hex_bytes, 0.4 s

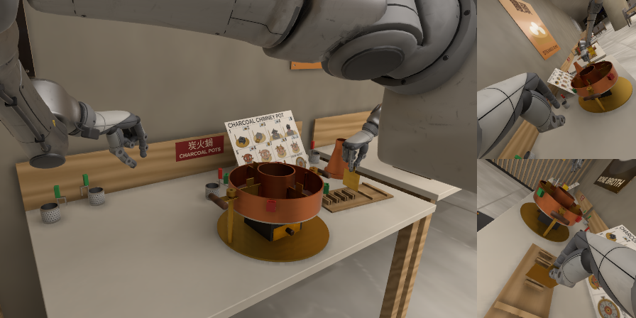R 447 451 1190, -7 100 -3, -92 -8 -38, 0, tips 17 43 133, 18 55 135, 7 47 69, -11 45 61. L -219 259 712, 21 91 37, -45 42 -78, 8, tips 16 -33 134, 17 -67 136, 7 -47 80, -11 -43 71. Base. Camera 577, 1 34 94, 100 -3 0

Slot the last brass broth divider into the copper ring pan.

8709A147F8157B2B8EFFF8008007F4800800800800800800800800800800800800800800800ED0800800800800800800800800800800800800800800800
